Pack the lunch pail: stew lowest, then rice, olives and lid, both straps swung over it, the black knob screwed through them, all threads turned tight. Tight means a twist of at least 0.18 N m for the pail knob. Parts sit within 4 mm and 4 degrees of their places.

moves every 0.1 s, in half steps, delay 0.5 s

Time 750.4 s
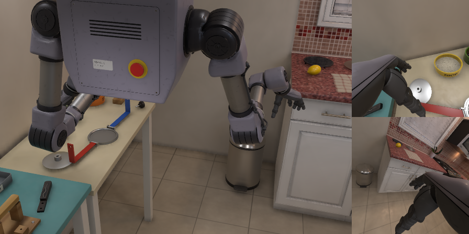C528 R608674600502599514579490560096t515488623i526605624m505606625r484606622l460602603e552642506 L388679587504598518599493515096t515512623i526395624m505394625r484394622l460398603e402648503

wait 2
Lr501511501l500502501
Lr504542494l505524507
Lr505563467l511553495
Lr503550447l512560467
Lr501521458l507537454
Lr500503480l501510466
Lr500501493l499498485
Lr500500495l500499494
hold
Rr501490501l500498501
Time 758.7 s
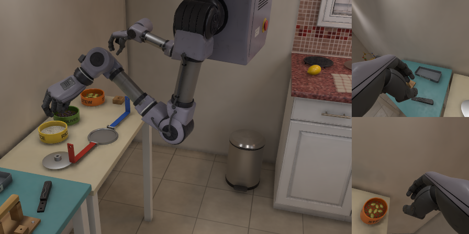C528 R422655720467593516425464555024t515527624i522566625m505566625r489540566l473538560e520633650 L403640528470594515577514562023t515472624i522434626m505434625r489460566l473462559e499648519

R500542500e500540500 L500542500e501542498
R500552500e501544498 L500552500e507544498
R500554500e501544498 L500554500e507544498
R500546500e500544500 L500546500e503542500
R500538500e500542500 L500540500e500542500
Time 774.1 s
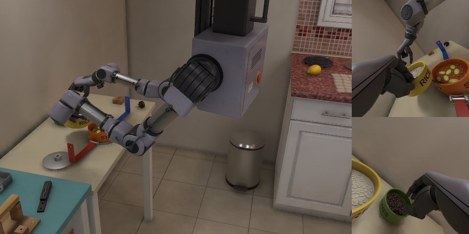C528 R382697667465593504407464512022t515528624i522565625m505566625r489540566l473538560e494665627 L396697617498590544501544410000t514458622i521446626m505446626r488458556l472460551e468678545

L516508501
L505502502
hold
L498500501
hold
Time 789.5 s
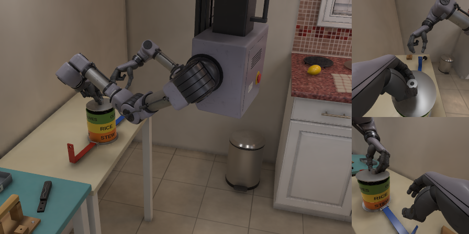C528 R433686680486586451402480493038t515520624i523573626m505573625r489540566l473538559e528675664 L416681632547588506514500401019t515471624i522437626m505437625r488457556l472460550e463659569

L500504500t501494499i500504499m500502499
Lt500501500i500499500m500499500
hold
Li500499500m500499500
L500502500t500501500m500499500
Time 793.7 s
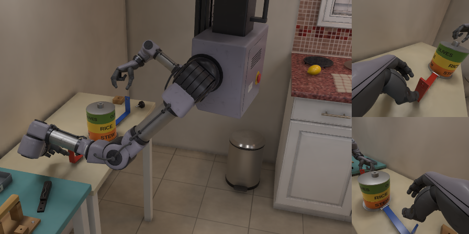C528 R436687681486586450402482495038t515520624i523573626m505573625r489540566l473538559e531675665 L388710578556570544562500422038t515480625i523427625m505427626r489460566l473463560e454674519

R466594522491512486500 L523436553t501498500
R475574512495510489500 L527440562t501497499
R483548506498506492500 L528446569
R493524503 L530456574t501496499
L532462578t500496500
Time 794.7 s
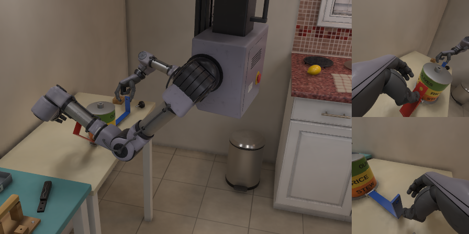C528 R435711696493581441401500511038t515520624i523573626m505573625r489540566l473538559e522668668 L398683603556570545562500422039t517481624i523427625m505427626r489460566l473463560e458675536

L519508544t495499500
L514510535
L512510530t495501500
L508508523
L508506516t496502500
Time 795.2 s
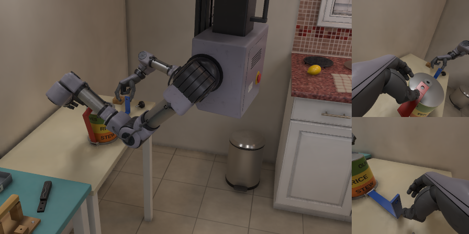C528 R435711696493581442401500511038t515520624i523573626m505573625r489540566l473538559e522668668 L405679622556569545562500422035t517477624i523427625m505427626r489460566l473463560e464672552

Lt496502500
Lt497503500
hold
L500506500t498504500
Lt498504500
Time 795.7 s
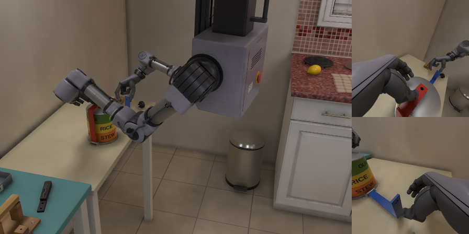C528 R435711696493581442401500511038t515520624i523573626m505573625r489540566l473538559e522668668 L408680629556569545562500422035t515477624i523427625m505427626r489460566l473463560e467671558

Lt498504500
L502506499t498504500
L503506501t498504500
L502508504
L503508505t499504500
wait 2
Lt499501501
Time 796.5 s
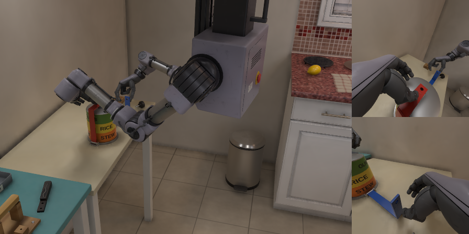C528 R435711696493581442401500511038t515520624i523573626m505573625r489540566l473538559e522668668 L409680630556569545562500422037t514479624i523427625m505427626r489460566l473463560e467671558

hold
R501500497 L502504499t498503501i500497501m500497500
R498500490 L502492499503502501500t498507500i501493500m500493500
R493498481 L503478496507502506500t498512500i501490500m500491500
R492484477 L498464492516506515500i501492500m500492500
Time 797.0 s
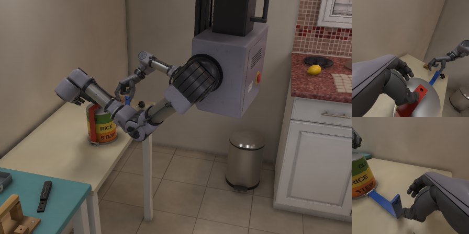C528 R435711696493581442401500511038t515520624i523573626m505573625r489540566l473538559e522668668 L409681631556570545562500422040t515482625i523427625m505427626r489460566l473463560e467671559

R492470477 L496458486524510522500t501503500
R492458477 L494458483527512525500
R489446472 L493460481527512525500
R484436461t502500501 L492460477529510524500
R481434451 L491460476529510524500
R477436442 L492460473529512524500
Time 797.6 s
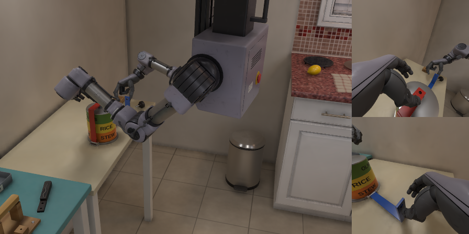C528 R434707692493581442401500512038t514520624i523573626m505573625r489540566l473538559e522671666 L408674629552570550558515420061t514492625i524416626m505416626r489460566l473463560e467672556

R475444437t503501500 L491460476527512525500
R473452429 L491462476526512523500
R472458422 L492466479525510521500
R470466421 L495480485515506513500
R469474420t500501500 L498492492507502506500
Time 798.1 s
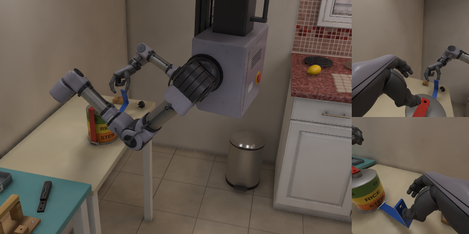C528 R430691682494581442401500511038t514520625i523573626m505573625r489540566l473538559e520672662 L406663624542566563542547422060t514491625i524416626m505416626r489460566l473463560e464675547

R468482418
R469490420t499501500
R472498427
R477504438t498501500
R481508449t497501500
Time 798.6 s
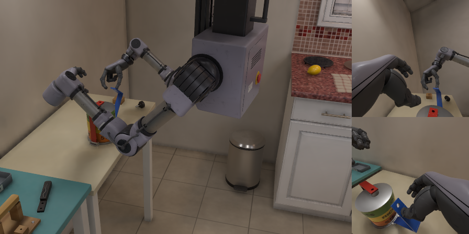C528 R422679663494581442401500511038t517520625i523573626m505573625r489540566l473538559e511674649 L404655620536561571528565429060t514491625i524416626m505416626r489460566l473463560e460675540

R482510458
R486512467t497500500
R489512472t497500500
R492510479t496500500
R495506485
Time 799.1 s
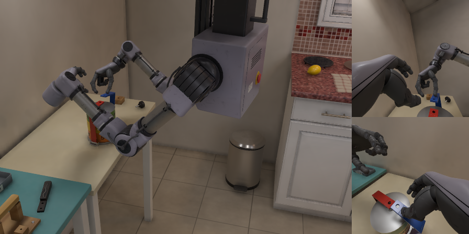C528 R415678645493581442401500512037t517521625i523573626m505573625r489540566l473538559e504675633 L404655620536560571528565430060t514491625i524416626m505416626r489460566l473463560e460675540

R498506490
Rt497500499
R500508496
hold
R501506497t498498500i500502500m500502500
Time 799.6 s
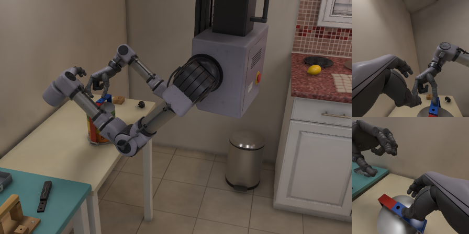C528 R412679639493581442401500512037t515521625i523573626m505573625r489540566l473538559e502674626 L404655621536560571528565430060t514491625i524416626m505416626r489460566l473463560e460675540

R502492499500502500500t498493500i501505500m500506500
R504476505499504503500t499489500i501508500m500508500
R519466531498510505500t501492501
R540470561498518505500t502497501
R554492583497522504500i500501500
R559518587495522504500t501501500
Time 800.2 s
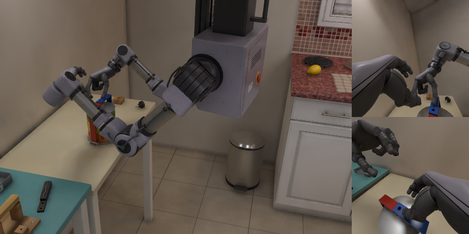C528 R412679638494581442401501512039t514520624i523574626m505574625r489540566l473538559e502674626 L404655620536560571528565430060t514491625i524416626m505416626r489460566l473463560e460675540

R561536591496524506500 L500500500
R559542587496524506500
R559548587496524506500
R559550587496524506500
R557552584498524505500
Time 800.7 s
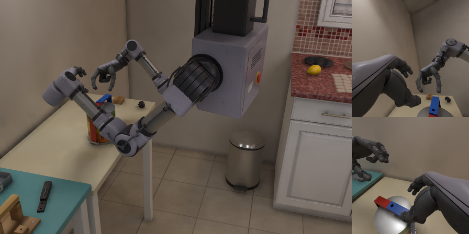C528 R421674652483580442403497525055t515511625i524581626m505581625r489540566l473538559e513680638 L404655620536560571528565430060t514491625i524416626m505416626r489460566l473463560e460675540

R556556582498524505500
R554558581496524506500
R553560579496524506500
R552562577498524505500
R551566575498524505500
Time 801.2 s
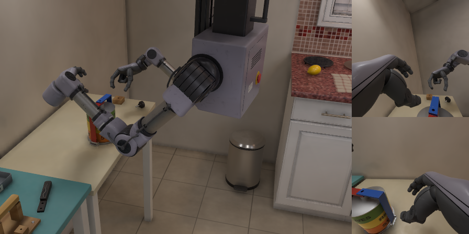C528 R436685675466576445412493546054t515512624i524581626m505581625r489540566l473538559e541685654 L404655620536560571528565430060t514491625i524416626m505416626r489460566l473463560e460675540

R545564567498524505500
R537558555497520504500
R525542535499514503500
R513524518499508503500
hold
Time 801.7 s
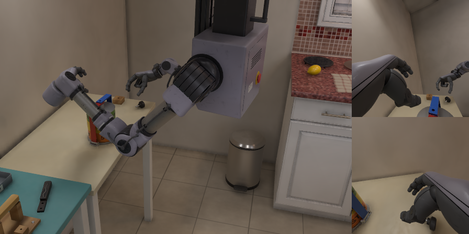C528 R450701697451573453424490564054t515512624i524581626m505581625r489540566l473538559e564682663 L404655620536560571528565430060t514491625i524416626m505416626r489460566l473463560e460675540

hold
hold
R500502500
hold
R500502500
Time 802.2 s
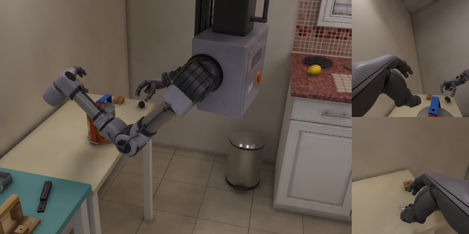C528 R457712708442570458434490574054t515512624i524581626m505581625r489540566l473538559e569681664 L404655620536560571528565430060t514491625i524416626m505416626r489460566l473463560e460675540

R497510499502498499500
R496522500501496497500
R496532500499496498500
R496538502t500502500i500498500m500498500
R500536500t500505500i500495500m500495500
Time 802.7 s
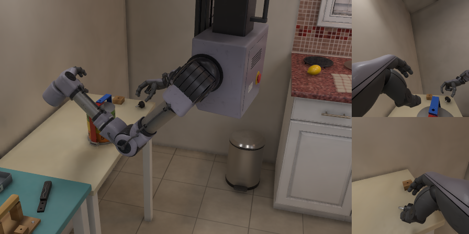C528 R457713708442570458434489574054t515512624i524581626m505581625r489540566l473538559e569681664 L404655620536560571528565430060t514491625i524416626m505416626r489460566l473463560e460675540

R499528498t500508500i499492500m500492500
R500516500t500510500i499490500m500490500
Rt500511500i499489500m500489500
Rt500509500i499494500m500495500
Rt500500499i500499500m500499500
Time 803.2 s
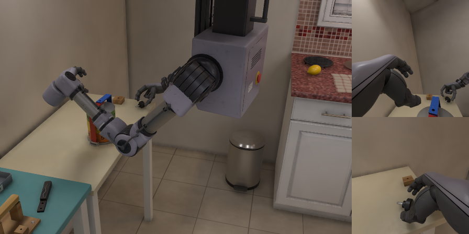C528 R456721708444571457432490572050t515514625i523579626m505579625r489540566l473538559e565683662 L404655620536561571528565430060t514491625i524416626m505416626r489460566l473463560e460675540

Rt501515496i499492498m500494497r500500499l500500499
Rt503529490i499485495m500486494r500500497l500500497
Rt504536486i498481494m500483493
Rr500500497l500500498
Rt504535486i498481494m500482493r500500497l500500498
